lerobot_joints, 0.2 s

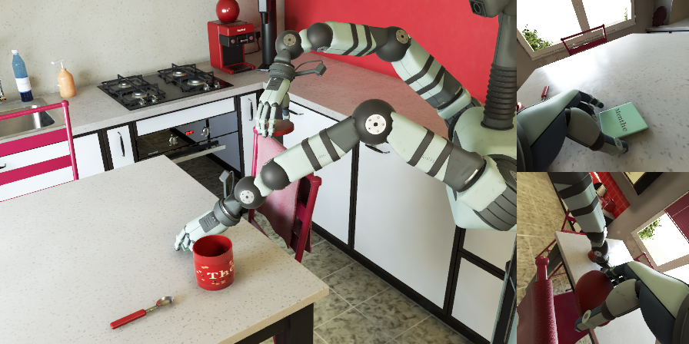R joints 137 5 55 57 29 -60 -67, 554 32 1282, -2 3 -100, 34 94 2, 79, tips 13 -8 104, 18 84 106, 3 84 106, -10 83 102. L joints 125 -6 -14 73 -5 -5 63, 724 235 1073, 39 -37 -84, -70 -72 0, 47, tips 13 1 105, 13 -80 105, 5 -36 62, -9 -34 56. Torso joints 789. Camera 355 1178 1758, 19 -87 -46, -98 -19 -4
{"right_j1.pos": 136.5, "right_j2.pos": 5.3, "right_j3.pos": 55.4, "right_j4.pos": 57.1, "right_j5.pos": 29.4, "right_j6.pos": -60.1, "right_j7.pos": -66.8, "right_grip.pos": 98, "right_thumb_x.pos": 12.6, "right_thumb_y.pos": -7.6, "right_thumb_z.pos": 104.1, "right_index_x.pos": 17.7, "right_index_y.pos": 83.5, "right_index_z.pos": 105.9, "right_middle_x.pos": 3.1, "right_middle_y.pos": 83.9, "right_middle_z.pos": 106.2, "right_ring_x.pos": -10.5, "right_ring_y.pos": 83.0, "right_ring_z.pos": 102.2, "left_j1.pos": 125.1, "left_j2.pos": -6.2, "left_j3.pos": -14.5, "left_j4.pos": 73.4, "left_j5.pos": -5.3, "left_j6.pos": -5.2, "left_j7.pos": 63.0, "left_grip.pos": 58, "left_thumb_x.pos": 12.6, "left_thumb_y.pos": 1.3, "left_thumb_z.pos": 104.7, "left_index_x.pos": 12.7, "left_index_y.pos": -80.1, "left_index_z.pos": 105.3, "left_middle_x.pos": 5.3, "left_middle_y.pos": -36.4, "left_middle_z.pos": 62.2, "left_ring_x.pos": -8.6, "left_ring_y.pos": -33.8, "left_ring_z.pos": 55.6, "t1.pos": 789.5}

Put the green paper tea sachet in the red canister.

{"right_j1.pos": 136.6, "right_j2.pos": 5.3, "right_j3.pos": 55.4, "right_j4.pos": 57.2, "right_j5.pos": 29.4, "right_j6.pos": -60.1, "right_j7.pos": -66.8, "right_grip.pos": 79, "right_thumb_x.pos": 13.3, "right_thumb_y.pos": 9.0, "right_thumb_z.pos": 106.9, "right_index_x.pos": 16.7, "right_index_y.pos": 71.1, "right_index_z.pos": 107.9, "right_middle_x.pos": 4.1, "right_middle_y.pos": 78.4, "right_middle_z.pos": 107.0, "right_ring_x.pos": -10.4, "right_ring_y.pos": 83.1, "right_ring_z.pos": 102.1, "left_j1.pos": 125.0, "left_j2.pos": -6.1, "left_j3.pos": -14.5, "left_j4.pos": 73.7, "left_j5.pos": -5.2, "left_j6.pos": -4.8, "left_j7.pos": 63.0, "left_grip.pos": 61, "left_thumb_x.pos": 12.7, "left_thumb_y.pos": 3.2, "left_thumb_z.pos": 104.2, "left_index_x.pos": 12.7, "left_index_y.pos": -81.6, "left_index_z.pos": 104.7, "left_middle_x.pos": 5.3, "left_middle_y.pos": -36.3, "left_middle_z.pos": 62.8, "left_ring_x.pos": -8.6, "left_ring_y.pos": -33.9, "left_ring_z.pos": 56.0, "t1.pos": 789.5}
